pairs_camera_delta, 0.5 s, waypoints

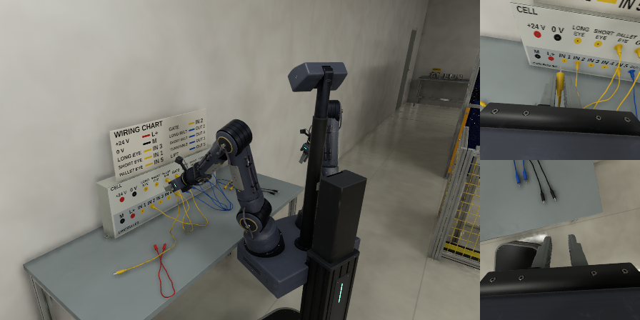R 360 2 1754, -29 76 58, 69 -25 68, 26. L -314 123 1358, -73 34 58, 50 -30 81, 12. Base. Camera 890, 2 -93 -37

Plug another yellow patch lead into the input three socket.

R: position x=+0 y=+0 z=+0 rotation rx=-0.1 ry=+0.1 rz=+0.5 | L: position x=+38 y=+89 z=+113 rotation rx=-5.2 ry=+7.2 rz=-6.3 grip=-12 | base forward=+0 left=+0 turn_left=+0.0
